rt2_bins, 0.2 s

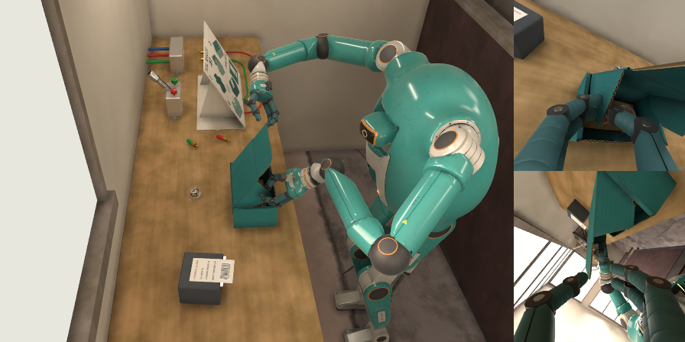R 471 -135 238, 1 95 -31, -75 -20 -63, 32, tips 0 -25 145, 12 24 146, -12 24 147. L 490 98 132, 74 -27 -62, 0 -91 41, 0, tips 0 9 145, 12 -3 145, -12 -8 147. Base. Camera 642 1109 1129, -9 -74 -66, -99 10 2

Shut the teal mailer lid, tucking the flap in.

0 132 131 132 140 141 129 189 128 128 128 128 128 128 128 128 128 128 128 128 128 128 128 255 128 128 128 128 128 128 128 128 128 128 128 128
